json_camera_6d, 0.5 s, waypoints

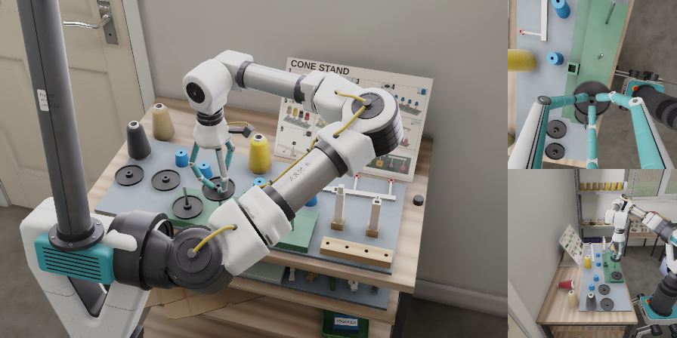R -85 39 1390, 4 73 68, -57 57 -59, 15, tips 0 -15 199, 11 7 199, -12 6 199. Base. Camera 1103, -4 -74 -68
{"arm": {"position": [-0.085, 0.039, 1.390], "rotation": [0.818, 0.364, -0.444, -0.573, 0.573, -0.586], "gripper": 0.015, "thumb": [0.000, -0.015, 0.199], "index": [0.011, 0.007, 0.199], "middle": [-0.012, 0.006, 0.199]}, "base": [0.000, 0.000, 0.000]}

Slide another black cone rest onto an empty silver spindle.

{"arm": {"position": [-0.083, 0.063, 1.412], "rotation": [0.819, 0.365, -0.442, -0.572, 0.569, -0.591], "gripper": 0.001, "thumb": [0.000, -0.005, 0.196], "index": [-0.002, 0.001, 0.194], "middle": [0.002, -0.001, 0.194]}, "base": [0.000, 0.000, 0.000]}
